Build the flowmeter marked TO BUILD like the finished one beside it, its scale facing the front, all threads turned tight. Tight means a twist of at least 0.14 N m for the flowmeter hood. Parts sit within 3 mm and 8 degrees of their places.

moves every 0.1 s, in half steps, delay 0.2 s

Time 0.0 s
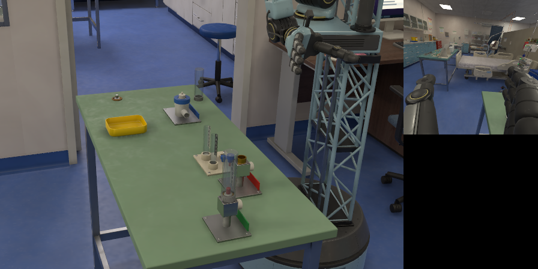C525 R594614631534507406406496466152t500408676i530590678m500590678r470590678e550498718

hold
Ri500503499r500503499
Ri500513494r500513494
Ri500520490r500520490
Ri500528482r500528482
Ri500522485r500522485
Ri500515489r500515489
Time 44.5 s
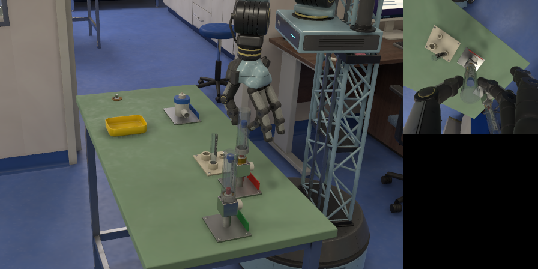C525 R534645585500600500578500437028t500473675i530595676m500524678r470595677e555524687

R500508500
R500516500
R500518500
R500512500500502500500
R500510500500508500500
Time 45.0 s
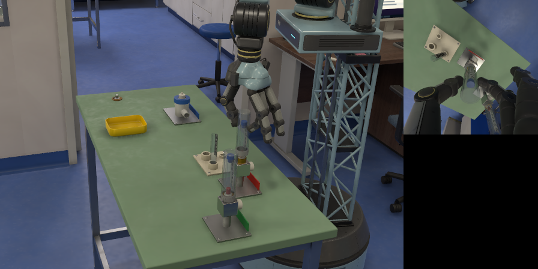C525 R534648585500600500578500437028t500473675i530595676m500524678r470595677e555525686

R500508500500516500500
R500506500500528500500
R500504500499536502500
R499504502499540502500
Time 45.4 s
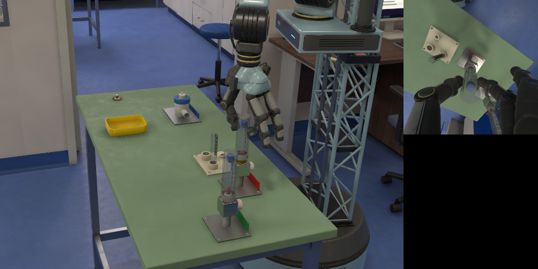C525 R534649585500600500573500431028t500473675i530595676m500524678r470595677e556526685

R502504501500540500500
R499502502500540500500
R497502503500540500500
R497502503500542500500
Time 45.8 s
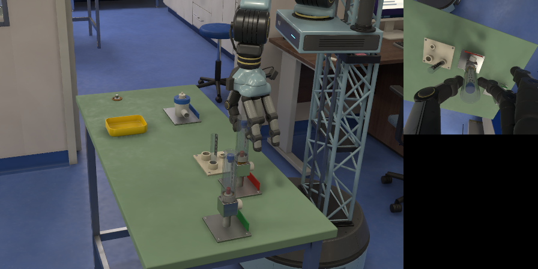C525 R534650585500600500547500412028t500473675i530595676m500524678r470595677e559526683

R497502503500542500500
R497504503500548500500
R497502503500558500500
R497502503500576500500t500514496m500475491
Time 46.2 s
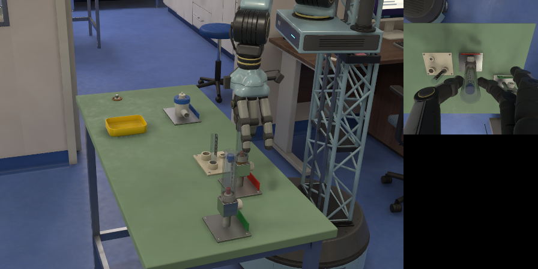C525 R534651585500600500522500403028t500473675i530595676m500524678r470595677e562525682

R497502503500590500500
R497502503500598500500e543498481
R497502503500600500500
R498502504502600501500
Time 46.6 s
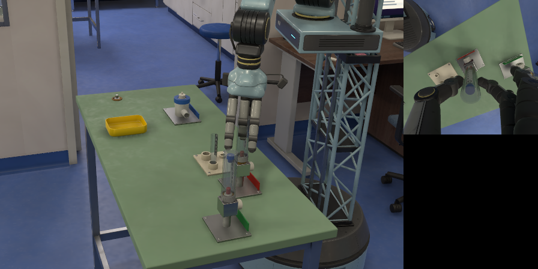C525 R534651585500600500467500406028t500473675i530595676m500524678r470595677e568524680

R498502506502600501500t500513496m500477491
R498502506500600500500
R498502506499600502500
R498502506500600500500t500512496m500478492
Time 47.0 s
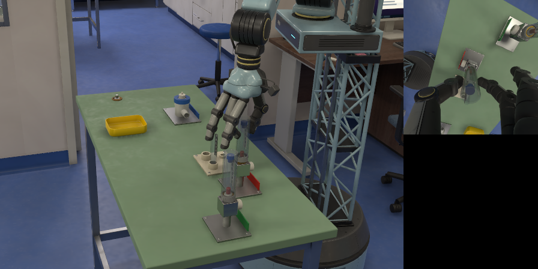C525 R534651585500600500413500451028t500473675i530595676m500524678r470595677e576525676

R499502506500600500500
R500500504500600500500
R500500504500600500500
R502500505500598500500t500513496
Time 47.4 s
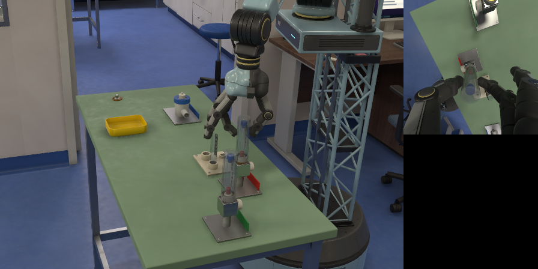C525 R534651585500600500402500520028t500473675i530595676m500524678r470595677e583525674

R502500505500598500500
R502500505500600500500t500512496m500479492
R503500503500590500500t500506499m500490497
R503500503500574500500t500501500m500500501
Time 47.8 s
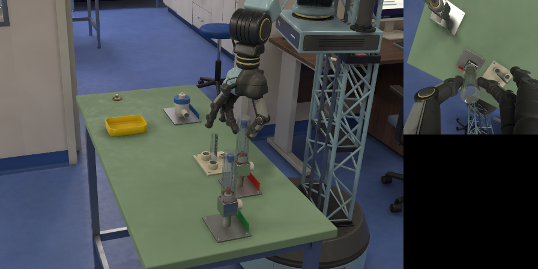C525 R533651585500600500438501579028t500472675i530595676m500524678r470595677e590527671

R503500503500550500500t500499500m500501500
hold
Rt500499499m500501499
Rt500499499
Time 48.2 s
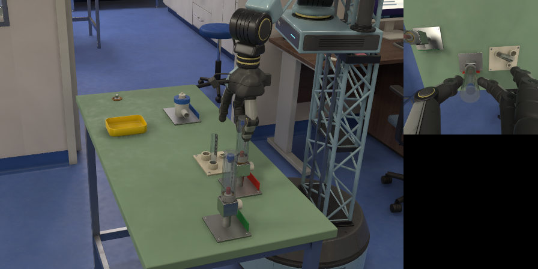C525 R534651586500600500481500598032t500470676i530595676m500526678r470595677e594529669

R500500500t500495500i500504498m500506500r500504498
Rt500493500i500516491m500507500r500516491
Rt500495500i500519489m500505500r500517491
Rt500498500i500519488r500516490
R499500502500488500500i500515489r500515489
